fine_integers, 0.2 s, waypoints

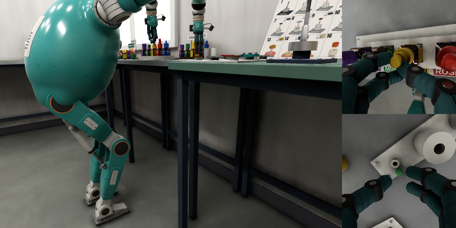R 525 -245 905, 0 0 -100, -53 -85 0, 17, tips 0 -18 146, 12 17 147, -12 17 147. L 391 -7 969, 27 39 -88, -12 -89 -43, 0, tips 0 6 144, 12 -16 147, -12 -1 143. Base. Camera -270 -1100 883, 56 78 -28, 81 -58 -2
52545,-24477,90480,-30186,8679,25,1738,0,-1784,14557,1152,1664,14676,-1151,1663,14663,39051,-714,96939,-26825,2406,-3299,0,0,556,14377,1152,-1556,14712,-1151,-57,14327,0,0,0

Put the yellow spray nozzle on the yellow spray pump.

52565,-24447,90444,-30191,8681,29,1740,0,-1786,14587,1152,1677,14671,-1151,1676,14658,39165,-556,96786,-27773,2467,-2796,0,0,-1444,13177,1151,944,13512,-1152,1243,13627,5,6,1
